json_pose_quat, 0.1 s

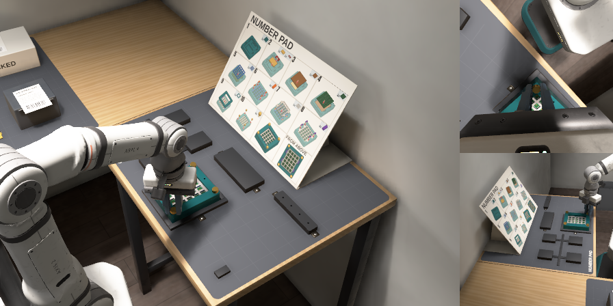R 315 159 46, -1 0 -100, -89 45 1, 15. Camera 134 -634 985, 27 67 -69, 93 -38 0
{"arm": {"position": [0.315, 0.159, 0.046], "rotation": [0.002, 0.524, -0.851, -0.003], "gripper": 0.015}}

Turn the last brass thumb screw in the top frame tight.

{"arm": {"rotation": [0.001, 0.455, -0.890, -0.003], "gripper": 0.007}}
